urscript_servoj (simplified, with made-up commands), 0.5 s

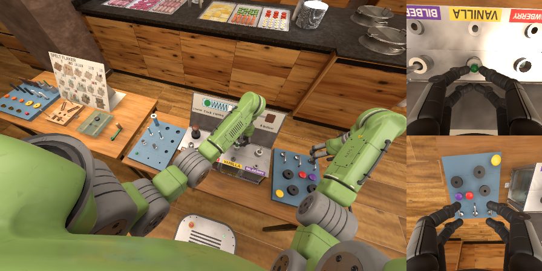R joints 24 -5 74 45 116 153 4, 494 -380 235, 0 0 -100, 4 100 0, 46, tips 18 -31 147, 18 31 146, -18 31 146, -18 -31 146. L joints -27 13 50 43 130 134 65, 533 -35 173, 0 0 -100, 4 100 0, 14, tips 18 15 147, 18 -15 147, -18 -8 144, -18 8 144. Torso joints 778. Base. Camera 101 18 832, 52 16 -84, 28 -96 0
right: servoj([0.4153, -0.0808, 1.2969, 0.7906, 2.0198, 2.6691, 0.0704])
right: rq_move(162)
right: set_thumb([0.018, -0.031, 0.147])
right: set_index([0.018, 0.031, 0.146])
right: set_middle([-0.018, 0.031, 0.146])
right: set_ring([-0.018, -0.031, 0.146])
left: servoj([-0.4758, 0.2267, 0.8693, 0.7540, 2.2654, 2.3471, 1.1330])
left: rq_move(226)
left: set_thumb([0.018, 0.015, 0.147])
left: set_index([0.018, -0.015, 0.147])
left: set_middle([-0.018, -0.008, 0.144])
left: set_ring([-0.018, 0.008, 0.144])
set_torso([0.778])
set_base([0.000, 0.000, 0.0000])

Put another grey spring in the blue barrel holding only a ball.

right: servoj([0.4150, -0.0823, 1.2982, 0.7912, 2.0193, 2.6696, 0.0702])
right: rq_move(161)
right: set_index([0.018, 0.031, 0.147])
right: set_middle([-0.018, 0.031, 0.147])
right: set_ring([-0.018, -0.031, 0.147])
left: servoj([-0.4678, 0.2015, 0.9158, 0.7544, 2.2380, 2.3865, 1.0975])
left: rq_move(199)
left: set_thumb([0.018, 0.022, 0.147])
left: set_index([0.018, -0.022, 0.147])
left: set_middle([-0.018, -0.021, 0.146])
left: set_ring([-0.018, 0.021, 0.146])
set_base([0.000, 0.000, 0.0001])
